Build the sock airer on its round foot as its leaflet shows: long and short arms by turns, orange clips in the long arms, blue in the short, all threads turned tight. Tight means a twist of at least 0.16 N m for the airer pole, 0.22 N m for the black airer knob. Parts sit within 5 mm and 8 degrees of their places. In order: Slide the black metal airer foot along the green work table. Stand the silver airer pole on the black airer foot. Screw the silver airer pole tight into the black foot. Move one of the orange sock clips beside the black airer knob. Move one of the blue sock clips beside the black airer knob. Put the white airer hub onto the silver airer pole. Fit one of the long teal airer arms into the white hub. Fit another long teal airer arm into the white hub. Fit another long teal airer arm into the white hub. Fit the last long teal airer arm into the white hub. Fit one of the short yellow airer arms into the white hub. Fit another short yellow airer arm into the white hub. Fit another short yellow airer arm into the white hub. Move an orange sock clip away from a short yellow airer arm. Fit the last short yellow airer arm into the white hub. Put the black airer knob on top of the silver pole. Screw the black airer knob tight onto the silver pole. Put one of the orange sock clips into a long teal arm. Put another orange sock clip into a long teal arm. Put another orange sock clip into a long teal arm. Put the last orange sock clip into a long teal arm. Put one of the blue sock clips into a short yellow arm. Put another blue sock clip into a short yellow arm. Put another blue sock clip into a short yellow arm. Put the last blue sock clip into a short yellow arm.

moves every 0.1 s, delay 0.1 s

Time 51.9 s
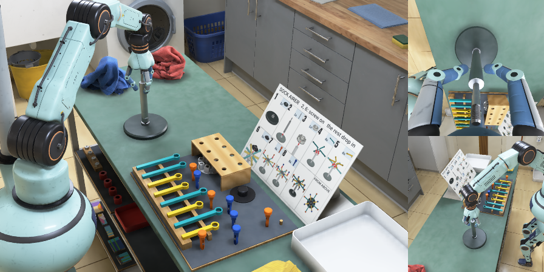C534 R446746690500600499600500509035t500475647i522513647m478513647e422649615

R500500500501444500500
R500500500500444500500
R500500500500444500500
R500500500500445500500
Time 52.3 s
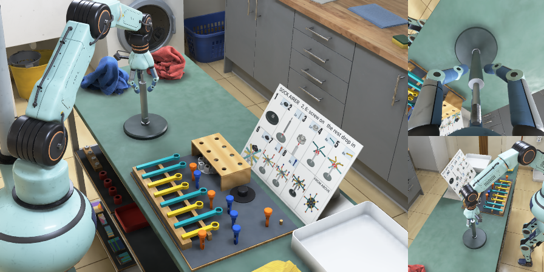C534 R446746690500600500559500581035t500475647i522513647m478513647e422649615

R500500500500444500500
R500500500500445500500
R500500500501445500500
R500500500501444501500
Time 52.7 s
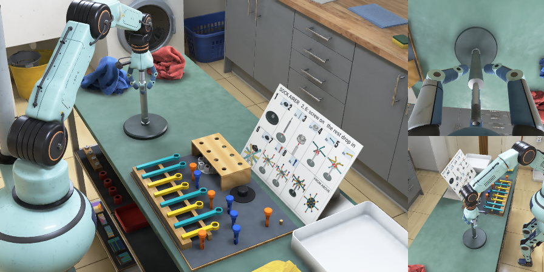C534 R446746690500600499480501598035t500475647i522513647m478513647e421649615

R500500500500444500500
R500500500500444500500
R500500500500444500500
R500500500501444500500
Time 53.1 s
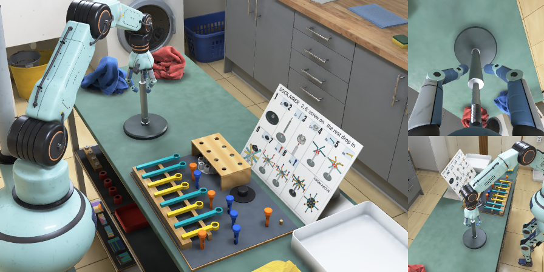C534 R446746690500600500413500549035t500475647i522513647m478513647e422649615

R500500500501444500500
R500500500500444500500
R500500500500444500500
R500500500501444500500
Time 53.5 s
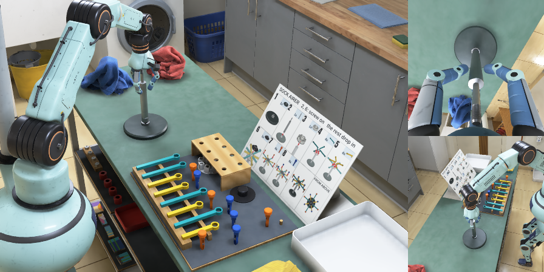C534 R446746690500600500406500467035t500475647i522513647m478513647e422649615

R500500500501448500500
R500500500500468500500
R500500500500489500500
hold
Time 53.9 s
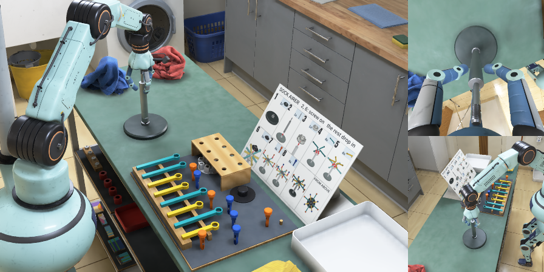C534 R446746690500600500449500414035t500475647i522513647m478513647e422649615

hold
R500500500500502500500t500506500i496498500m504498500
R500500500500505500500
R500500500500509500500t500506500i495497500m504498500
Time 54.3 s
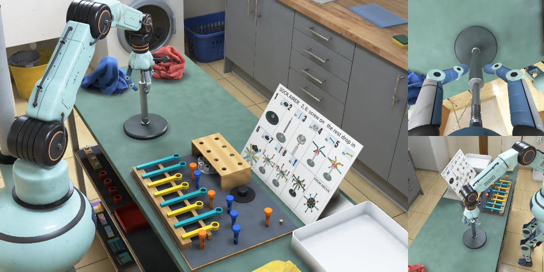C534 R446746690500600500449500414034t500476647i522513647m478512647e422649615

R500500500500515500500t500506500i495497500m504497500
R500500500500530500500t500501499i495497500m504497500
R500500499499545500500i499500500m504497500
R500500499499552500500t500505498i496498498m503498498
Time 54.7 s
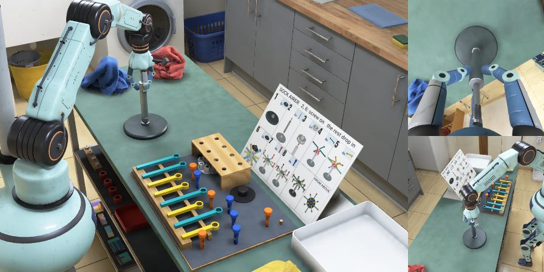C534 R447746690500600500428500431023t500481648i518510647m483510647e422648615

R500501500499554500500t500511496i490496495m509495495
R500501500500554500500t500516494i484492492m514491492
R500500500500554500500t500516493i483491491m515489491
R499500500499554500500
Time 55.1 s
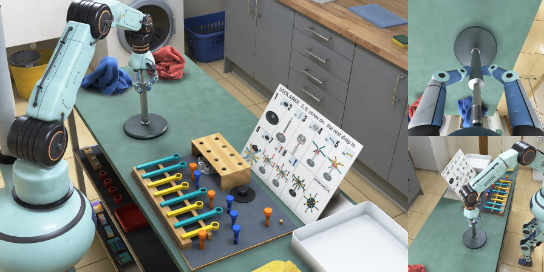C534 R447746690500600500400500504021t500482647i516509646m484510646e422649615

R499500500499554500500i484490491m515488491
R499500500500554500500
R500500500500553500500
R500500500499554500500
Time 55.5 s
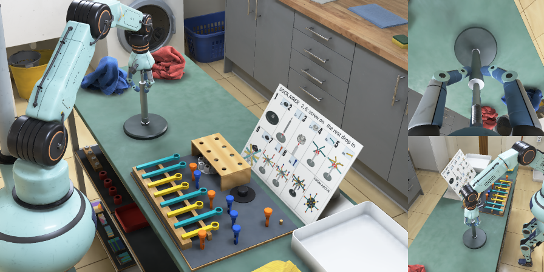C534 R447746690500600500435500576020t500483647i516509646m484510646e422648615

R500500501499554500500
R500500501500554500500
R500500500500555500500
R500500500500554500500
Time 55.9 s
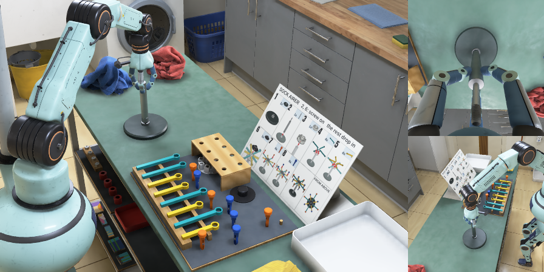C534 R446746690500600500511500599020t500482647i516509646m485510646e422649615

R500500500500554500500
R500500500500554500500m514487491
R500500500499554500500
R500500500499554500500
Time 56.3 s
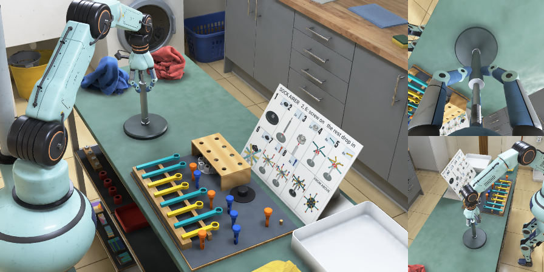C534 R446746690500600500580500560020t500482647i516509646m485510646e422648615

R500500500500553500500
R500500500500553500500
R500500500500554500500
R500500500499554500500
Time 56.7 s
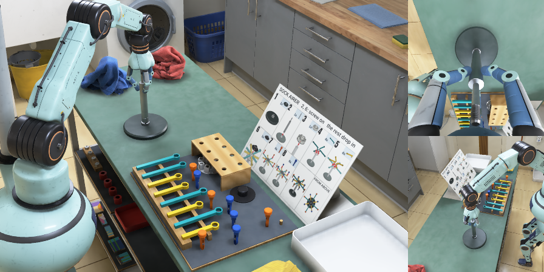C534 R446746690500600500599500483020t500482647i516509646m484510646e422649615

R500500499499554500500
R500500499499554499500
R500500500499553499500
R500500500500554500500
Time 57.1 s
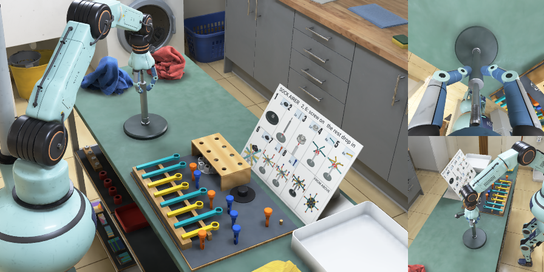C534 R447746690500600499555500417020t500482647i516509646m484509646e422649615

R500500499500551500500
R500500499500532500500i485489491m514487491
hold
hold
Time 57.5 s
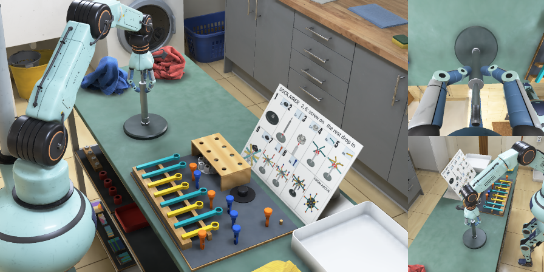C534 R447747690500600500491500400020t500482647i516509646m484509646e422649615

Rt500514494i487491493m512488492
Rt500511495i489493494m510491494
R499500500499498500500t500504498i496497498m503497498
R499500500500496500500t500499500i501500500m499501500
R500500500500494500500t500497500i503501500m497502500
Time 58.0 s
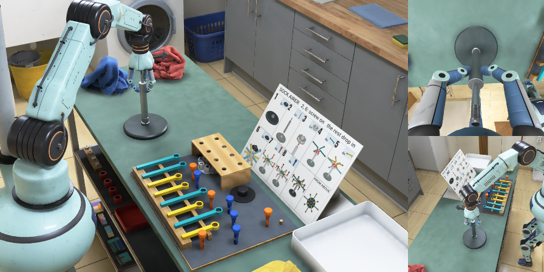C534 R447746690500600500491500400021t500481647i516509646m484509646e422649615

R500500499500490500500t500495500i504502500m496503500
R500500500500481500500t500493499i506503500m494504500
R500500500500471500500t500495499i504503500m496502500
R500500500500459500500t500498499m498501500
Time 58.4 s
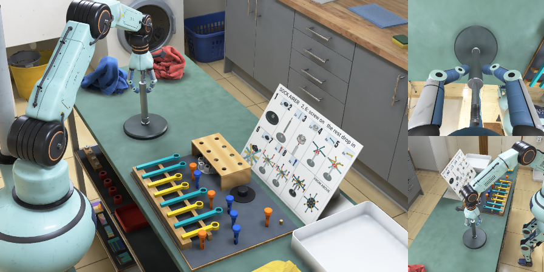C534 R446746690500600500509500400031t500476647i520511647m480512646e422649615

R500500500500449500500
R500500500501445501500t500501500
R500500500501444501500
R500500500500444500500
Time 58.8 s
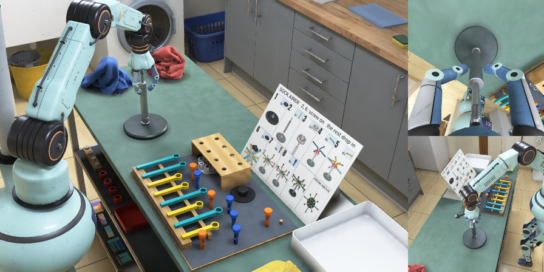C534 R446746690500600500572500431036t500474646i522513647m478513646e422649615

R500500500500445500500
R500500500501444500500
R500500500501443500500
R500500500500444500500
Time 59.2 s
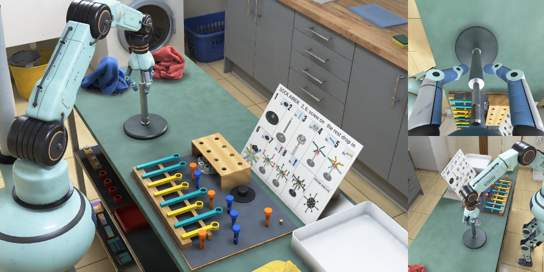C534 R446746690500600500600500508035t500475646i522513647m478513646e422648615

R500500500500444500500
R500500500500443500500
R500500500500444500500
R500500500500444501500
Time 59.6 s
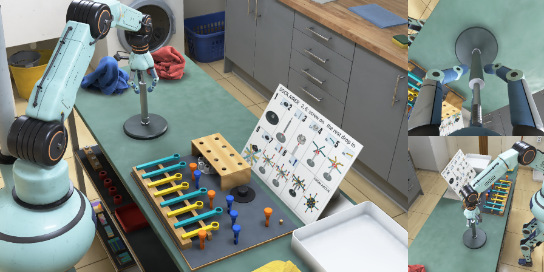C534 R446746690500600500559500581035t500475646i522513647m478513646e421648615

R500500500500443501500
R500500500501444500500
R500500500501445500500
R500500500500444500500
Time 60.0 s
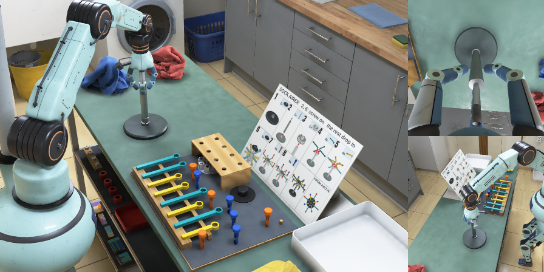C534 R446746690500600500478500598035t500475646i522513647m478513646e422648615

R500500500500444500500
R500500500501444500500
R500500500501443500500
R500500500500444500500
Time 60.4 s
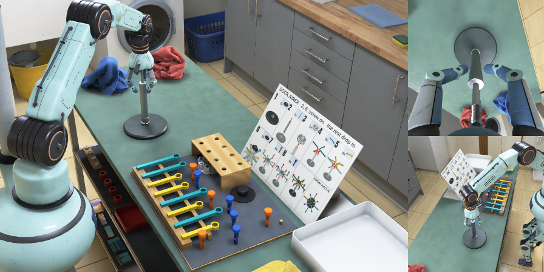C534 R446746690500600500412500548035t500475646i522513647m478513646e422648615

R500500501500444500500
R500500500501445500500
R500500499501448500500
R500500500500467500500
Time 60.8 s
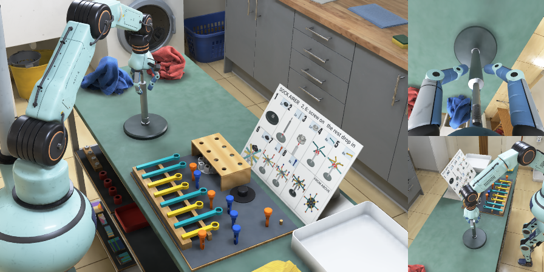C534 R446746690500600500406500466035t500475646i522513647m478513646e422649615

hold
R500500500500498500500
hold
hold
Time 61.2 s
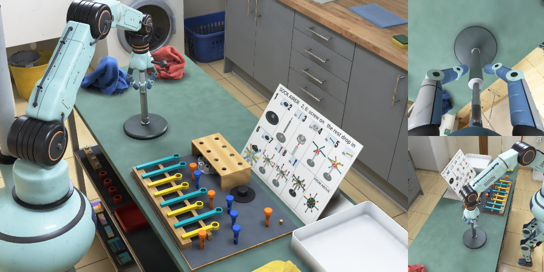C534 R446746690500600500420500440035t500475646i522513647m478513646e422649615

R500500500500503500500t500504500i496498500m504498500
R500500500500505500500
R500500500500508500500t500504500i496497500m504498500
R500500500500515500500t500504500i496497500m504497500
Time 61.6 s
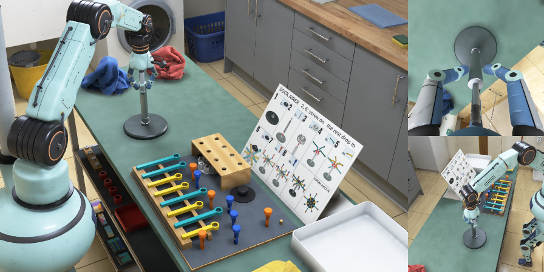C534 R446746690500600500418500443030t500478646i520512647m480512647e422649615

R500500500500531500500t500504500i496497500m504497500
R500500500499546500500t500504500i496498500m504497500
R500500500499552500500t500501500i499500500m501499500
R500501500500554500500t500512494i484492491m515490491
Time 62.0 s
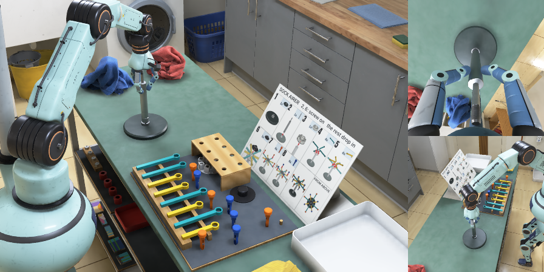C534 R447746690500600500401500483023t500480647i517509647m483510647e422649615

R500501500500554500500t500524486i471484479m528482479
R500500500499554500500t500531480i463480468m536477468
R500499500499554500500i464481470
R500499500499554500500t500529481
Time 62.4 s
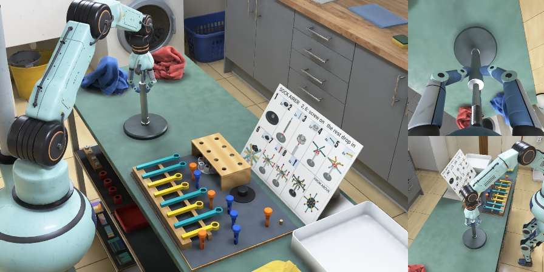C534 R446747690500600500420500560019t500483646i515508646m485510646e422649615

R500499500500555500500
R500499500500554500500
R500498500499554500500
R500498500499555500500
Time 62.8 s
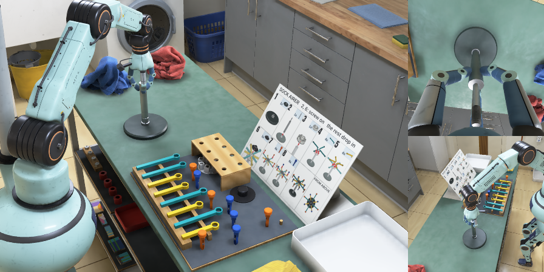C534 R446747690500600500489500599019t500483645i515508646m486510646e422649615

R500499499500554500500
R500498499500554500500
R500498500499554500500t500524486i468486477m527477477
R499498500499552500500t500523487i467489478m523476479
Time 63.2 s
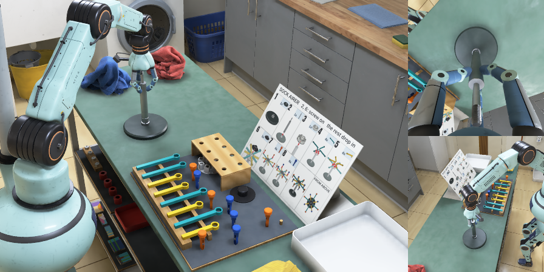C534 R447747690500600500566500575019t500483645i517505646m489512645e422649615

R499500500500489500500t500525485i463491475m522474478
Ri461492475m521472478
Ri463490475
Ri466487476m526475476
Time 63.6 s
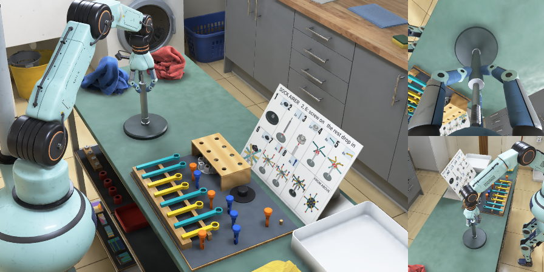C534 R446747690500600500573500568019t500483645i516507646m486511646e422649615

R500500499500500500500
R500500499500501500500t501527483i463486472m529473472
R500500499500506500500t501529482i462485470m531472470
R500500499500511500500
R500500500500514500500m530472470
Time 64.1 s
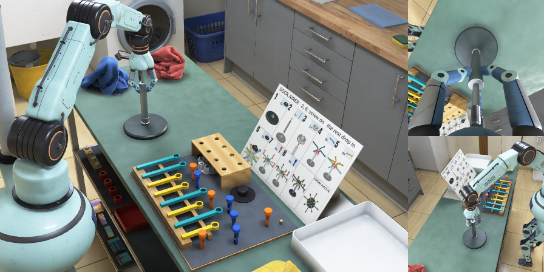C534 R446747690500600500575500566019t500483645i516507645m487511646e422649615

R500500500500513500500
R500500500500508500500t501529481i460488469m528470470
hold
Rt501529482i459490470m526468471
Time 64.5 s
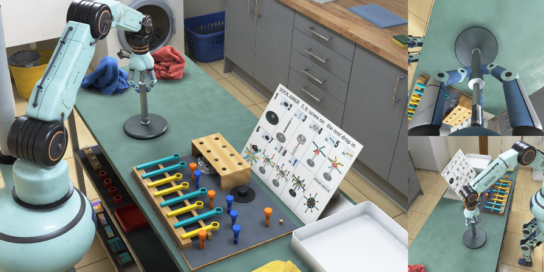C534 R447747690500600500585500553019t500483645i518505645m489512645e422649615

hold
Rt501521488i468492480m524477478
Rt500506497i490498496m507492496
Rt500499500i501500500m499501500
Rt500497500i502502500m497501500
R499497501t500495500i504503500m494502500
R500486500500500500500t500493500i504506500m491501500
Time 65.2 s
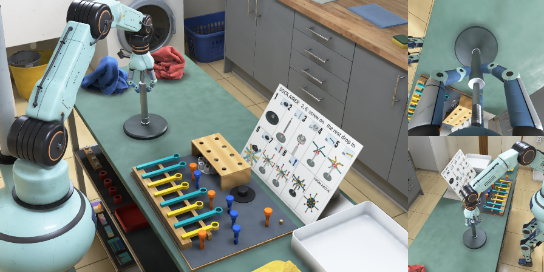C534 R447747690500600500585500553024t500480646i520505646m487514646e422649615

R500474499i503506501m491500501
R500463499t500497501i501505501m494499501
R501457498500499500500m497498501
R504454493500498500500
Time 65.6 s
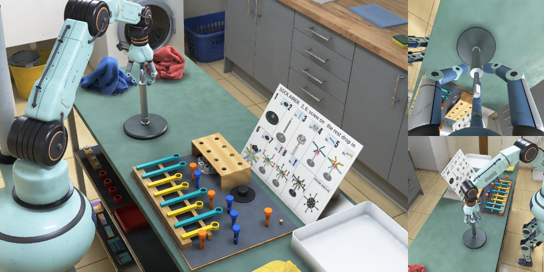C534 R446737690500600500585500553036t500474646i523511646m478515646e421645612

R509460483m500499500
R519479466500498500500
R528501452500497500500
R530516448499497500500
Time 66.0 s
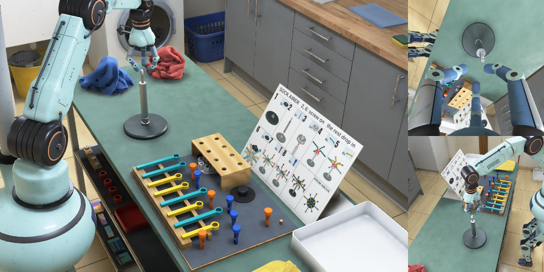C534 R451721682500600501583499555036t500474647i523512647m477513647e421636603

R530522447499498500500
R529525449499498500500
R528526450500498500500
R528526450500497500500
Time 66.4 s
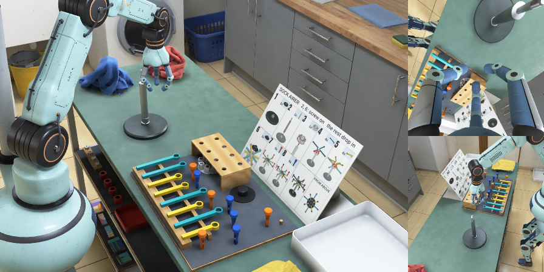C534 R464730659500600500581500558036t500474647i523512647m477513647e425629591

R528526450
R528526450499498499500
R528526450499497499500
R528526450499497500500
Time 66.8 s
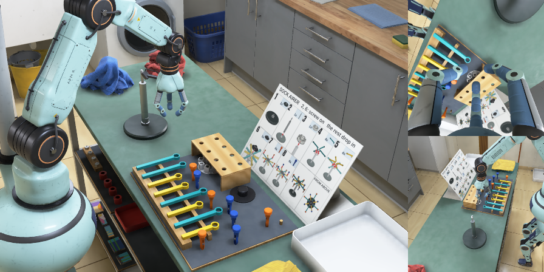C534 R477741637500600501579500561036t500474647i523512647m477513647e431628583

R529527450500498500500
R528527451500498499500
R525527455499498499500
R517527469499498499500
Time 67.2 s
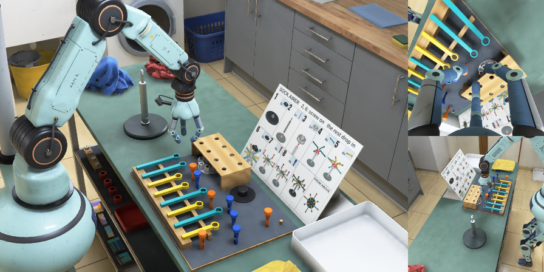C534 R489753615499600501576500564036t500474647i523512647m477513647e439630577

R509523485
R503514495
hold
hold
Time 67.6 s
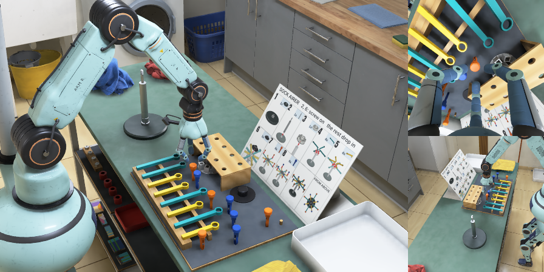C534 R494763606500600500575500566036t500474647i523512647m477513647e446634576

hold
hold
R501508498
R502515497
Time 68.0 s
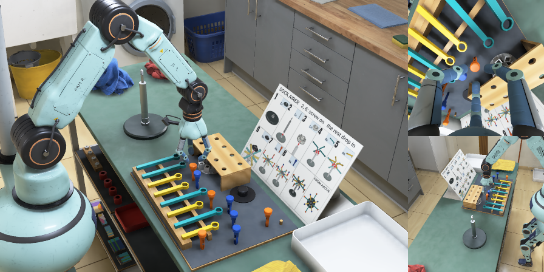C534 R494763606500600500575500566036t500474647i523512647m477513647e446634576

R502517498
R501515500
R500511500
R499506500
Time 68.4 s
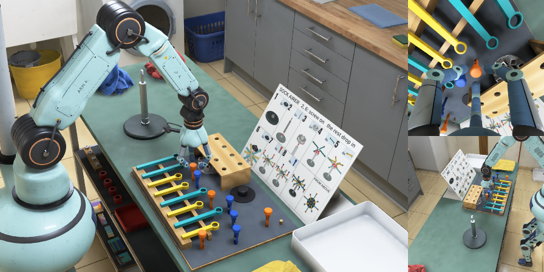C534 R494770605500600500575500566036t500474647i523512647m477513647e449637578

R499503500
hold
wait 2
Rt500505500i495498500m504497500
hold
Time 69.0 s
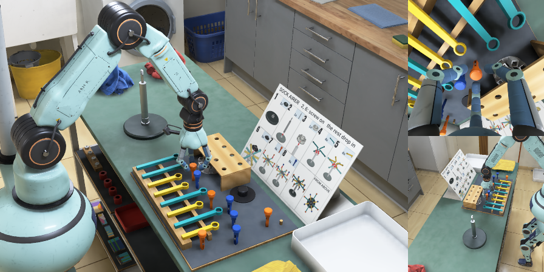C534 R494771605500600500575500566036t500474647i523512647m477513647e450638579

Rt500505500i495498500m504498500
Rt500505500i495497500m505498500
Rt500505500i495497500m504498500
Rt500505500i495497500m504497500
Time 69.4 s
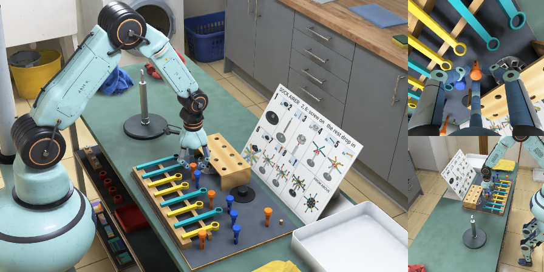C534 R494771605500600500575500566025t500480647i518510647m482511647e450638579

R501500500500501501500t500500499i499500500m504497500
Rt500503498i495497497m504498498
R500500500500500500500t500508496i490494494m509495495
Rt500510497i489493494m509495495
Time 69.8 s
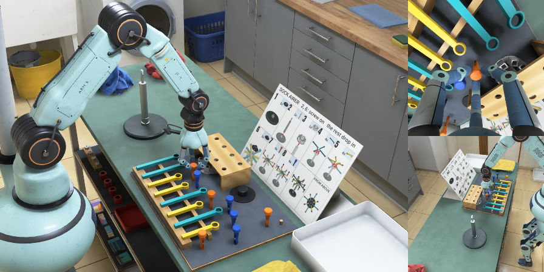C534 R494771605499600500576500565021t500481647i516510647m484509647e451638578

R500498500t500509497m509495495
R500489500
R500478500
R500469500
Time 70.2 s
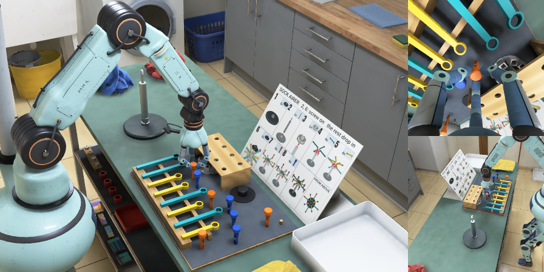C534 R494769605500600500576500565019t500482647i515509647m485509646e449637578

R503463499500500501500
R516467497
R531475495t500509496i489492494m510494495
R543487492t500510495i487491493m511494494
